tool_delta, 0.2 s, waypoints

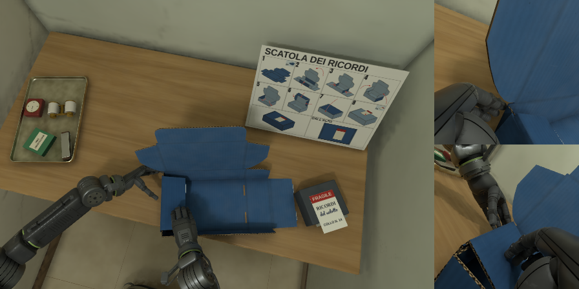R -122 920 69, -15 95 28, -27 -31 91, 70, tips 13 -2 104, 18 81 105, 4 81 105, -11 82 102, -23 82 89. L -188 924 199, 86 42 -29, -21 -24 -95, 81, tips 13 10 103, 18 -88 104, 3 -90 106, -10 -90 102, -24 -88 86. Base. Camera 1769, -1 94 33, 100 1 0

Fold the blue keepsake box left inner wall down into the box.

R500500501501500500498t500500501i501497500m500500501r500500500l500500500 L500506507502499503500t500500501i500499500m500500500r500500500l500500500
